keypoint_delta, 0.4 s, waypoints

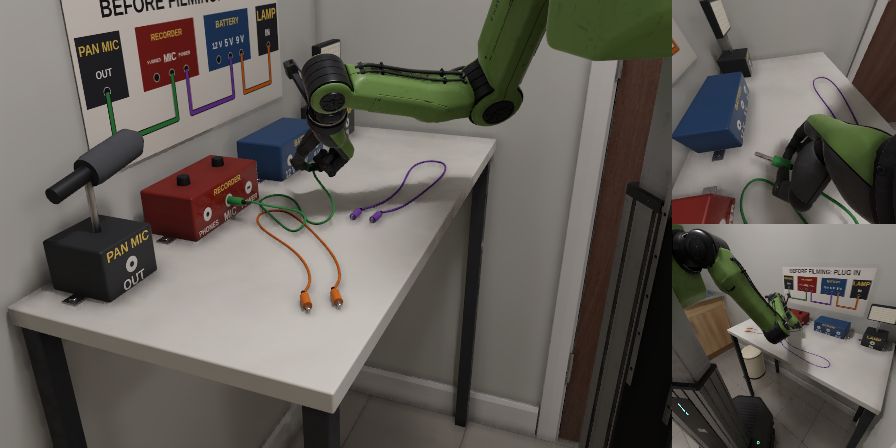R -60 364 1038, -55 81 21, 68 30 67, 3, tips 18 34 106, 19 58 108, 7 45 63, -10 43 56. Base. Camera 419, -1 41 91, 100 2 0

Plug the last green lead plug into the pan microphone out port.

R499500499503502504497499498t501504499i501496498m500500500r500500500 B482498634
